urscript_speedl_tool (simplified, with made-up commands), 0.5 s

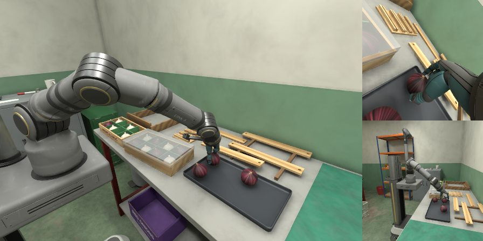R 111 405 578, 0 100 0, 51 0 86, 36, tips 12 7 105, 12 74 106, 5 37 62. Base. Camera 1204, -2 38 92, 100 4 0

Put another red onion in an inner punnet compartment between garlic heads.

speedl(in_tool([0.000, 0.000, 0.000, 0.00, 0.00, 0.00]), a=5)
rq_move(201)
set_thumb([0.002, 0.026, -0.002])
set_index([0.002, -0.024, -0.002])
set_middle([0.000, 0.000, -0.005])
set_base([0.000, 0.000, 0.000])
